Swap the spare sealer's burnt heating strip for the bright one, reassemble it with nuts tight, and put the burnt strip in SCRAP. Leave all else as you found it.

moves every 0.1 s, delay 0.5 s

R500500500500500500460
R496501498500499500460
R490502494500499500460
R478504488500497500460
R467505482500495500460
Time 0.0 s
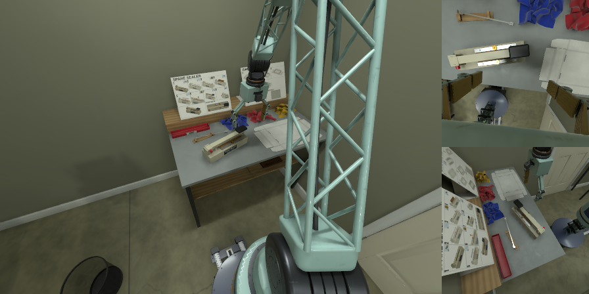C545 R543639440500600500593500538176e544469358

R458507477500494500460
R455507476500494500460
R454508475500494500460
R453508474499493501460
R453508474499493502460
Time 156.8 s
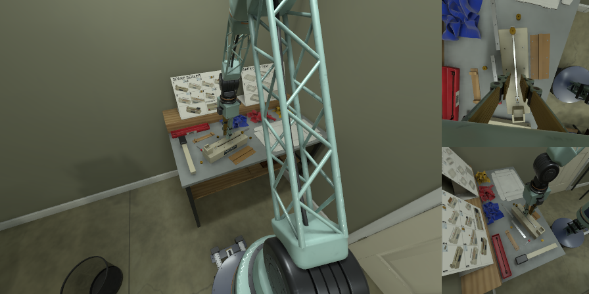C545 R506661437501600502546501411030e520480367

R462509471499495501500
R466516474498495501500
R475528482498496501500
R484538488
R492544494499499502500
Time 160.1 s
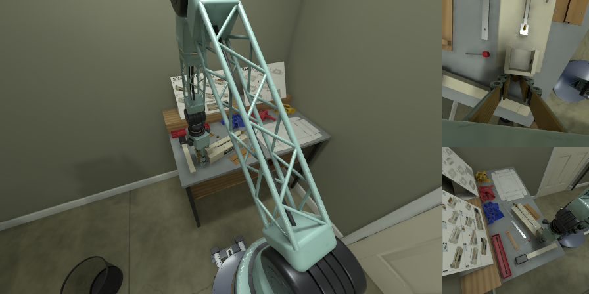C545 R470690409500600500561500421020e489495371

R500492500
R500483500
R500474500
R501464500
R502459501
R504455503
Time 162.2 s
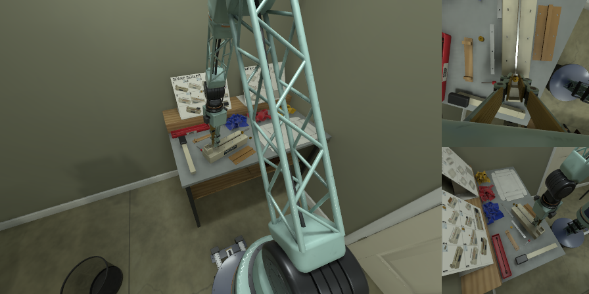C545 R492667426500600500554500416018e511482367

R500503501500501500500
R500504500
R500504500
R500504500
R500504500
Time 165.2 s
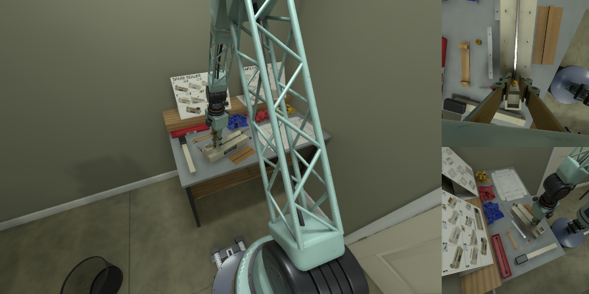C545 R495672428499600500554500416022e513485371

R521499509
R524500515
R513500512
R495500503
R480500491
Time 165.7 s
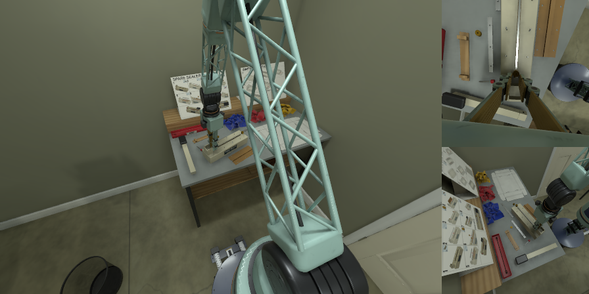C545 R490672424501600500554500416023e508484369

R477500486
R487500488
R505500497
R521500509
R524500515
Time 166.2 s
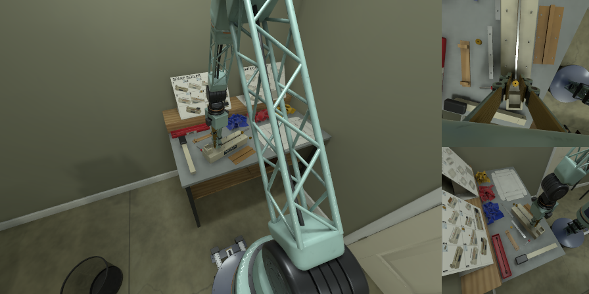C545 R492672426500600499554499416023e510485371

R513500512
R496500503
R479500491
R477500485
R487500488
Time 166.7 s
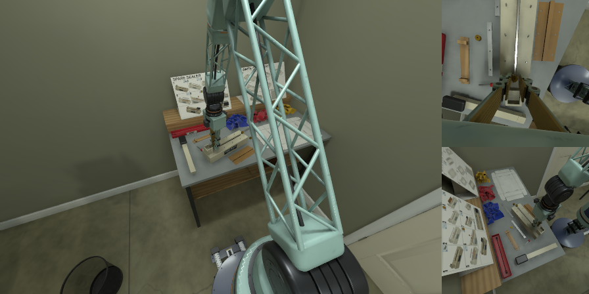C545 R495672427500600500554500416022e512485371

R505500497
R521500509
R524500515
R513500512
R495500503500500500500
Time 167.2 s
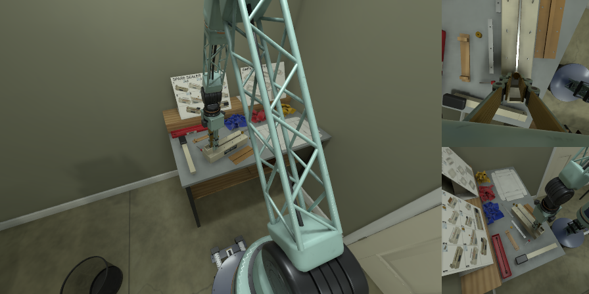C545 R489672424501600500554499416022e507484369

R480500491
R477500486
R487500488
R504500497
R521500509
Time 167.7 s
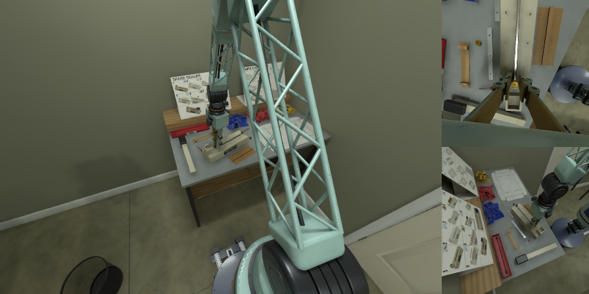C545 R494672428499600499554499416022e512485371

R524500515
R513500512
R495500504
R479500491
R477500486
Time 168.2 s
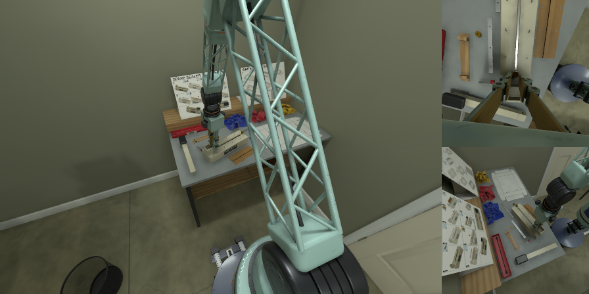C545 R492671425500600500554500416022e510484370

R488500488
R505500497
R520500509
R521500512
R505500504
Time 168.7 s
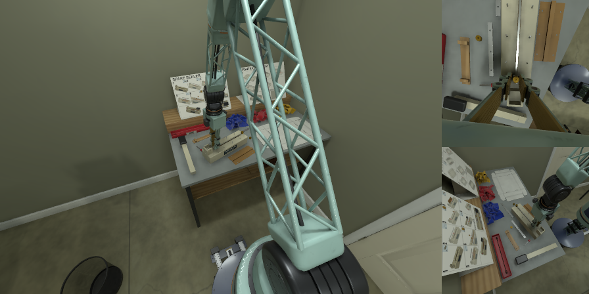C545 R490671425500600499554499416022e509485370

R491500497
R492500497
hold
hold
hold
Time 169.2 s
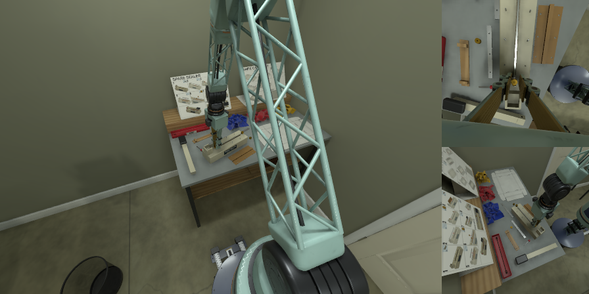C545 R494672427499600499554500416022e512485371

R506500506
R508500509
R495500499
R479500488
R483500486
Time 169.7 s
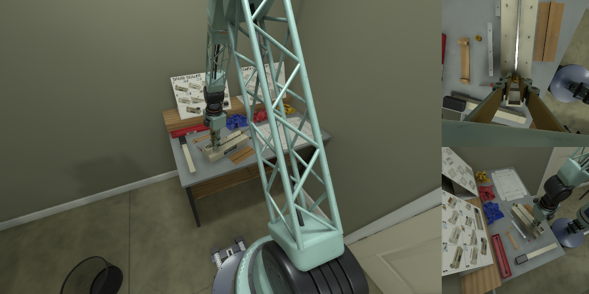C545 R492672426500600500554500416022e510485370

R497500492
R515500504
R524500514
R519500514
R503500507
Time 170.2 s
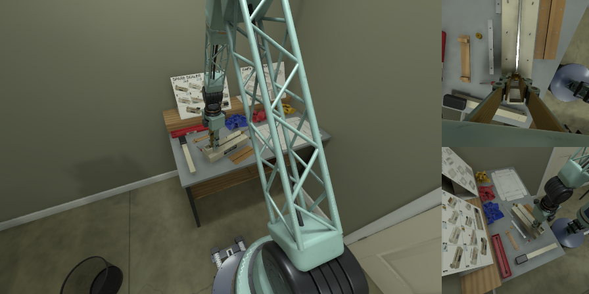C545 R489672424500600500554500416022e508484369

R484500495
R475501486
R482500486
R496500492
R515500504
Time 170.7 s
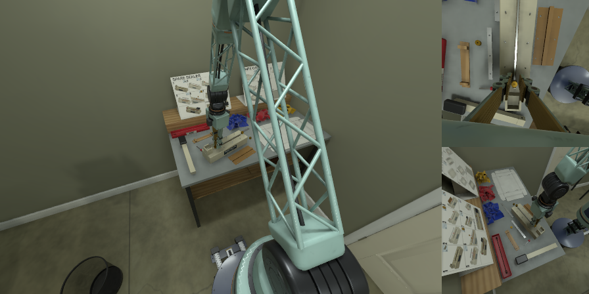C545 R495671428499600499554500416022e513485371

R525500514
R520501514
R503501508
R484500495
R475500486
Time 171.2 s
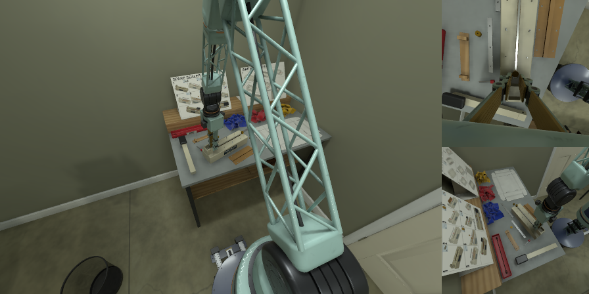C545 R491671425501600500554500416022e509484369

R481500486
R496501492
R515500504
R525500514
R519501514
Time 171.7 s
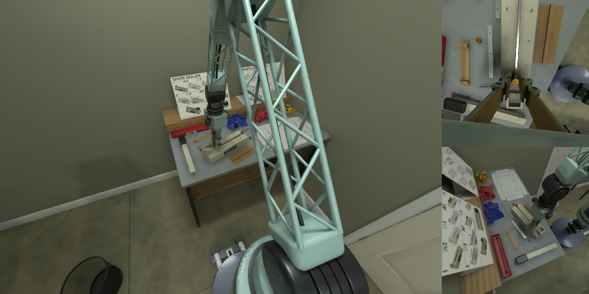C545 R491671426500600499554499416023e509485370

R503501508
R484500495
R475500486
R481500486
R495500492
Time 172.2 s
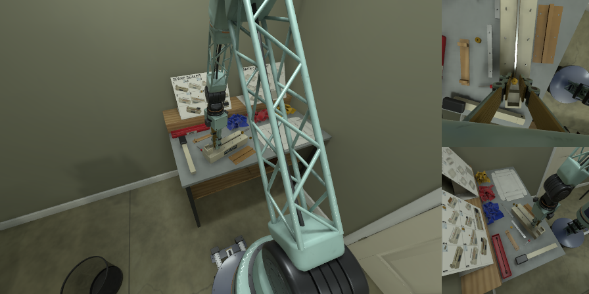C545 R495672428500600499554500416022e512485371

R508500502
R511500508
R509500508
R503500503
hold
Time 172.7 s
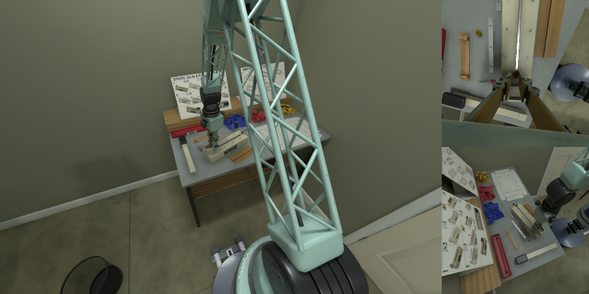C545 R489672423501600500554500416022e507484369

hold
R503500503500492500500
R506500505500485500478
R505500504500489500500
hold
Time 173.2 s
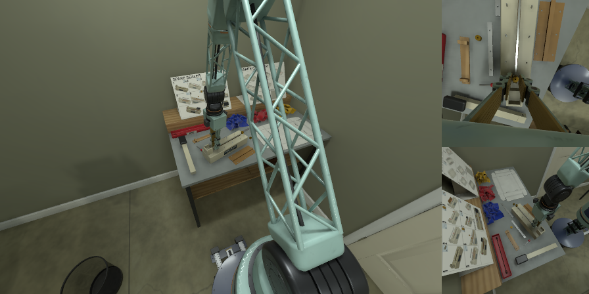C545 R492672426500600499554500416022e510485370

hold
hold
hold
R501500500500509500500
R501500499500518500500
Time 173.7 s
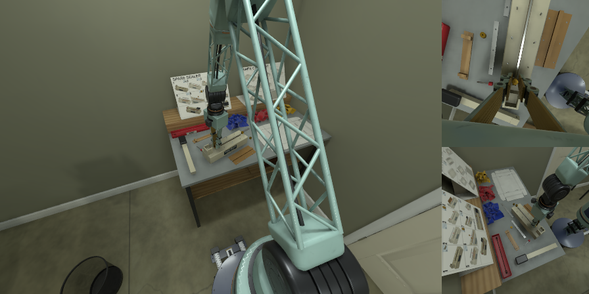C545 R494672427500600499566500424018e512485371

R501500499500523500500
R501500498500522499500
R501500499500513499500
hold
R500500500500501500500
hold
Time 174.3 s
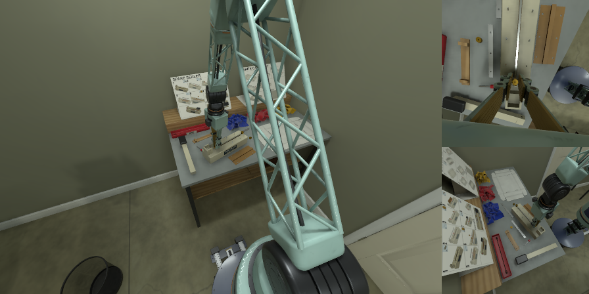C545 R494672427499600500548500412018e512485371

R500500500500501500510
R500500500500501500507
hold
hold
hold
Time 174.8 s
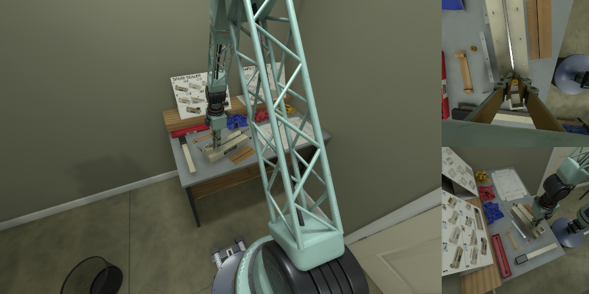C545 R494672427500600500538500407018e512485371

hold
R501496500
R503491500500499500497
R513487500500497500500
R525486500500495500500
R539489500500493500500
R550493500499491500500
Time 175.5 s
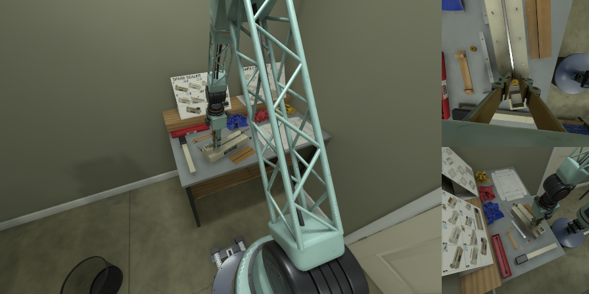C545 R494671427500600500537500407025e512484370

R555499500499491500500
R555503500500491499500
R549512500500491499500
R542523500500492498500
R531536500500494498500
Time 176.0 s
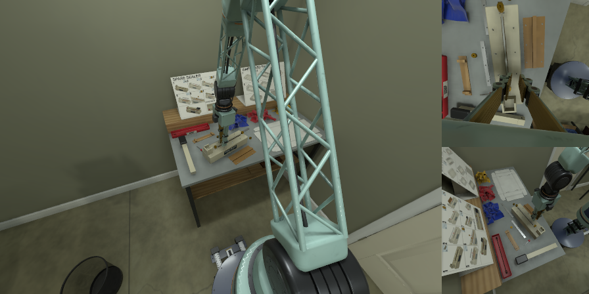C545 R510665427499600500547500412022e523479368

R520541500500497498500
R511536500500498498500
R505524500
R501511500
hold
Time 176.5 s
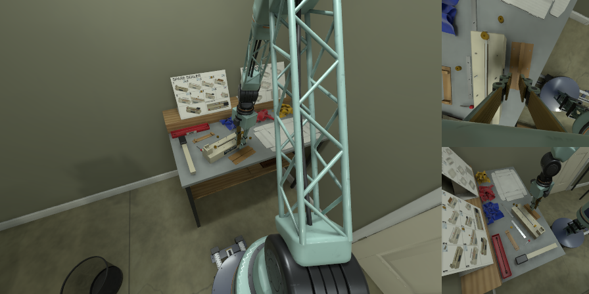C545 R534674427498600500560501420022e539484375

hold
hold
R500502500
R500505500
R500508500
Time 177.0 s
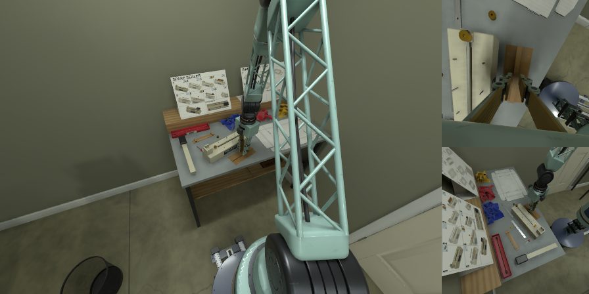C545 R538686427500600499561500421022e540492382

R500510500
R500509500
R500506500
hold
R500501500
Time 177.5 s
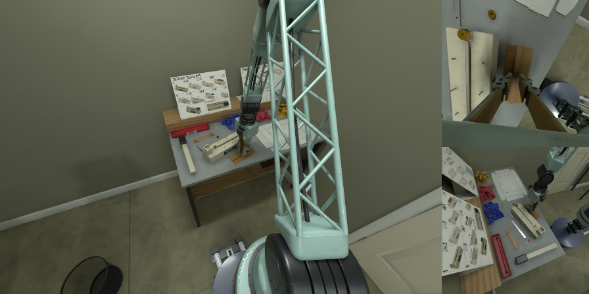C545 R537687427500600500561500421022e540493384

R500501500500500500485
hold
hold
hold
hold
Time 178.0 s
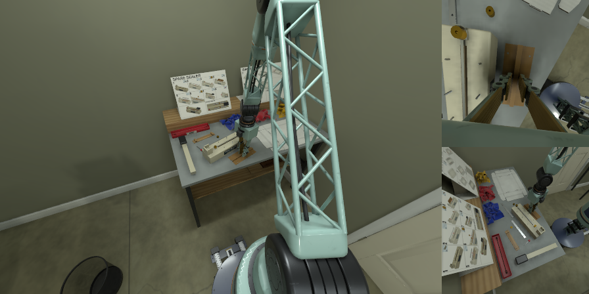C545 R537690427500600500561500421022e539495385

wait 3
R500496500
R500492500
R500483499
R500475500
R500465500500500500500
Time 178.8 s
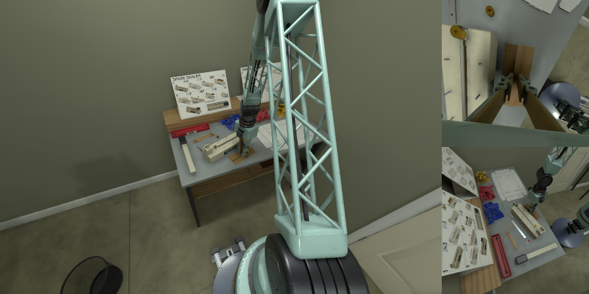C545 R537690427500600500561500421013e539495385

R498460502
R491462507
R482468513
R472480522
R465490527
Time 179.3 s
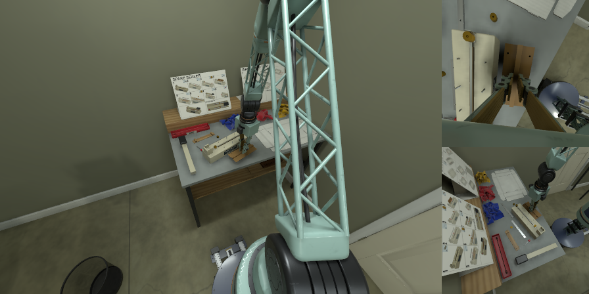C545 R537679427500600501561500421013e540487378

R464502529
R467507526
R476509519
R486508511
R494505505
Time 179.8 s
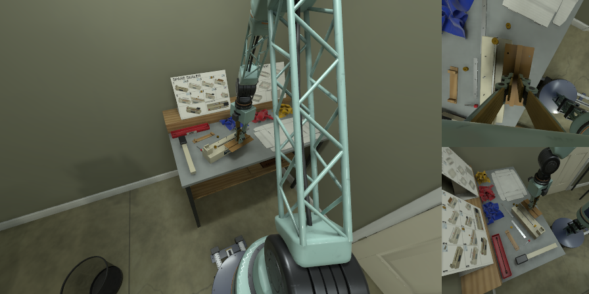C545 R527665435501600499561499421013e533481372

hold
hold
hold
hold
hold
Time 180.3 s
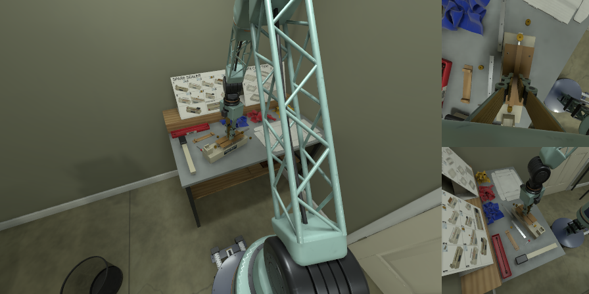C545 R516668444501600500561499421013e526487377

R499501500
R499503500
R500504500
R500505500
R500504500
R500505500
R500504500
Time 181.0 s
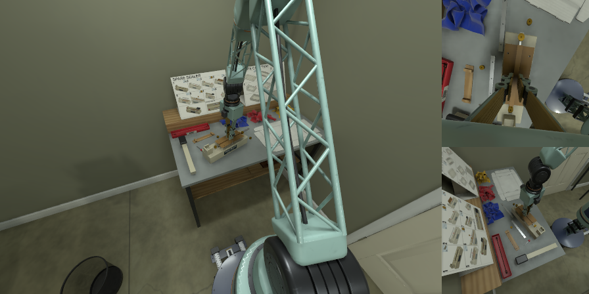C545 R515668444500600500561500421013e526487377

R500505500
R500505499
R500505500
R500503500
hold
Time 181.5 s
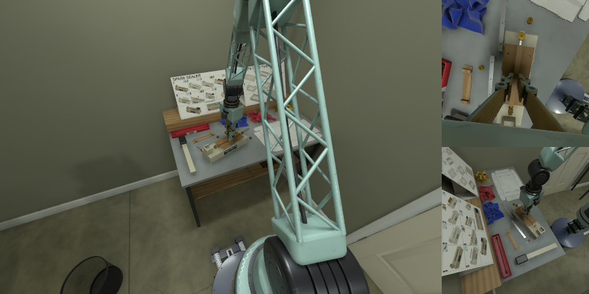C545 R515671444500600500561500421013e526489378

hold
R500500500500500500510
R500501500500500500509
hold
hold
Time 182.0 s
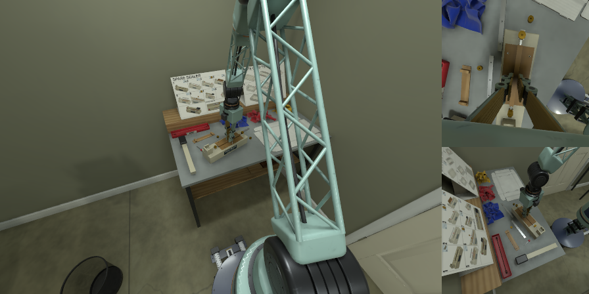C545 R515673444500600500561500421013e526490379

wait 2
R500496500
R501491501
R504485506
R508483514
R515485526
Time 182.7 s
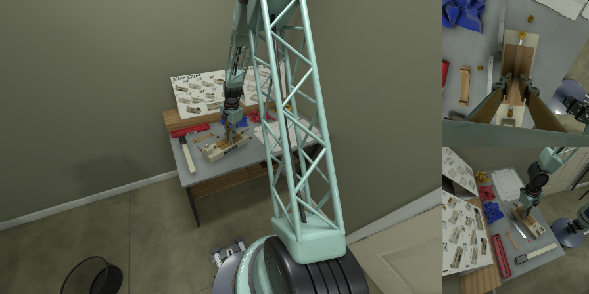C545 R515673444500600500561500421022e526490379

R522490536
R526496544
R527499546
R528503547
R527506545
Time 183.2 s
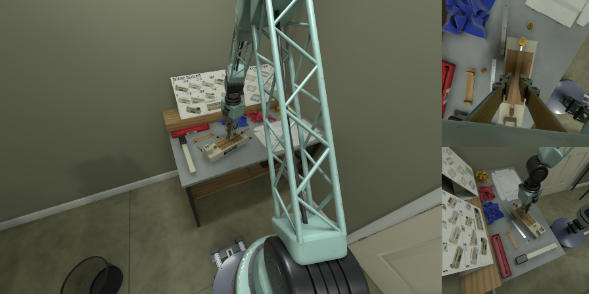C545 R519666450500600500561500421022e529488378

R523516539
R518527530
R512539519
R506543509
R502536503
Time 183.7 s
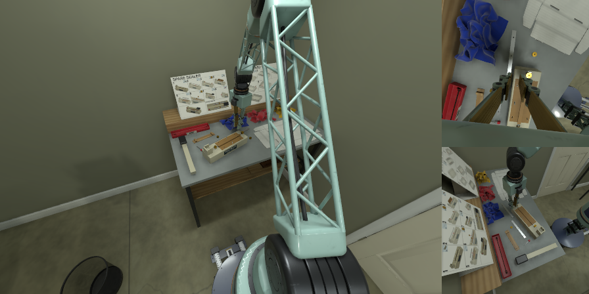C545 R533666474499600498561499421022e538500389

R501524502
R500511500
hold
hold
hold
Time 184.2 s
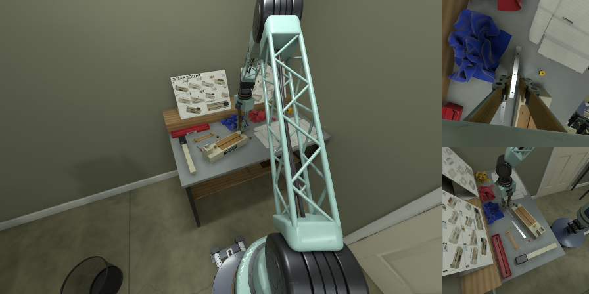C545 R539684483500600498561499421022e541516400

R500505500
R500508500
R499511501
R499509500
R500506500
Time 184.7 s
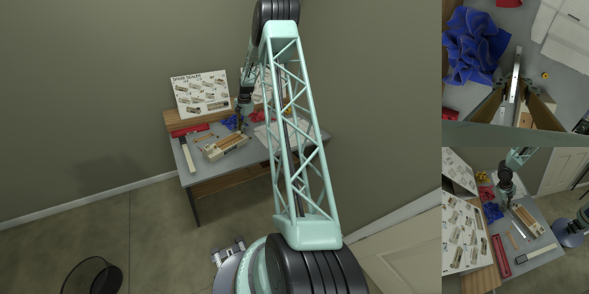C545 R539686483500600500561500421022e541517401

hold
hold
R500500500500500500486
hold
hold
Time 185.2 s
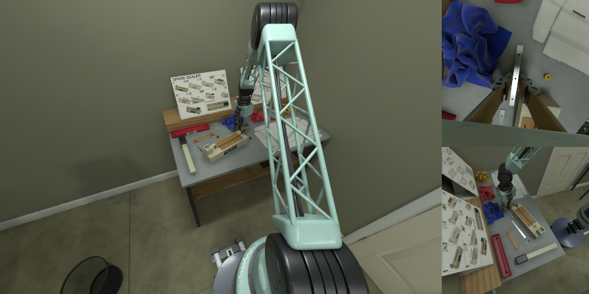C545 R539691483500600500561500421022e541520402

hold
hold
hold
R500496500
R500492500
R500483500
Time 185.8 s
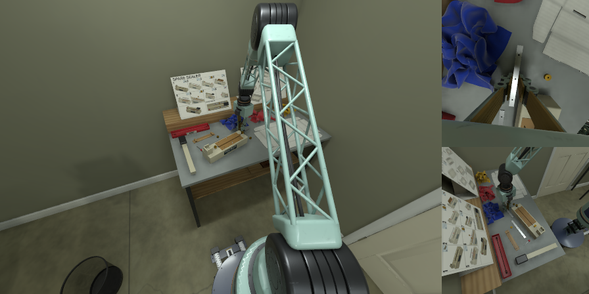C545 R539691483500600500561500421015e541520402

R500475500
R500465500
R499461498
R496463492
R493468483
R488478471
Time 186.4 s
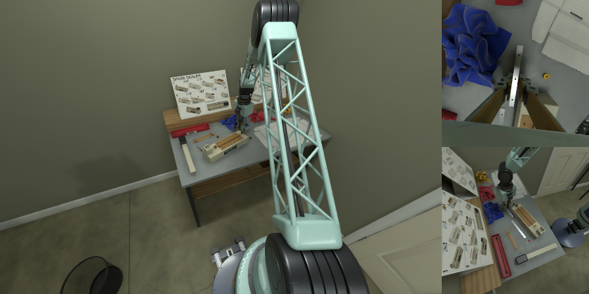C545 R539686483500600500561500421015e541515400

R484487460
R481495455
R481498452
R481500452
R481502453
